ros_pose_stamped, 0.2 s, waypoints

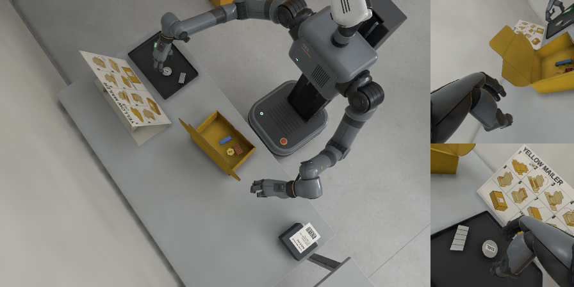R 562 -489 74, 1 -1 -100, 95 31 1, 62, tips 16 8 123, 27 87 125, 6 87 124, -13 40 67. L 576 270 194, 35 -9 -93, -68 66 -32, 40, tips 17 -19 123, 26 -75 125, 6 -75 125, -13 -40 67. Base. Camera 792 248 1511, -13 -18 -97, -81 58 0
right_pose: {position: {x: 0.5619, y: -0.4890, z: 0.0737}, orientation: {x: 0.586, y: 0.810, z: 0.000, w: 0.004}}
right_gripper: {position: 0.0625}
right_thumb: {thumb_x: 0.0163, thumb_y: 0.0077, thumb_z: 0.1232}
right_index: {index_x: 0.0272, index_y: 0.0866, index_z: 0.1249}
right_middle: {middle_x: 0.0056, middle_y: 0.0867, middle_z: 0.1243}
right_ring: {ring_x: -0.0131, ring_y: 0.0401, ring_z: 0.0669}
left_pose: {position: {x: 0.5765, y: 0.2698, z: 0.1943}, orientation: {x: -0.395, y: 0.900, z: -0.112, w: 0.145}}
left_gripper: {position: 0.0401}
left_thumb: {thumb_x: 0.0170, thumb_y: -0.0186, thumb_z: 0.1235}
left_index: {index_x: 0.0261, index_y: -0.0754, index_z: 0.1246}
left_middle: {middle_x: 0.0056, middle_y: -0.0750, middle_z: 0.1247}
left_ring: {ring_x: -0.0131, ring_y: -0.0397, ring_z: 0.0667}
base: {forward: 0.0000, left: 0.0000, turn_left: 0.000}

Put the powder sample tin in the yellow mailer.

right_pose: {position: {x: 0.5683, y: -0.4826, z: 0.0653}, orientation: {x: 0.586, y: 0.810, z: 0.000, w: 0.005}}
right_gripper: {position: 0.0647}
right_thumb: {thumb_x: 0.0163, thumb_y: 0.0064, thumb_z: 0.1231}
right_index: {index_x: 0.0271, index_y: 0.0876, index_z: 0.1248}
right_middle: {middle_x: 0.0056, middle_y: 0.0878, middle_z: 0.1243}
right_ring: {ring_x: -0.0132, ring_y: 0.0403, ring_z: 0.0672}
left_pose: {position: {x: 0.5764, y: 0.2698, z: 0.1943}, orientation: {x: -0.395, y: 0.900, z: -0.112, w: 0.145}}
left_gripper: {position: 0.0405}
left_thumb: {thumb_x: 0.0170, thumb_y: -0.0181, thumb_z: 0.1236}
left_index: {index_x: 0.0260, index_y: -0.0754, index_z: 0.1246}
left_middle: {middle_x: 0.0056, middle_y: -0.0752, middle_z: 0.1239}
left_ring: {ring_x: -0.0132, ring_y: -0.0397, ring_z: 0.0668}
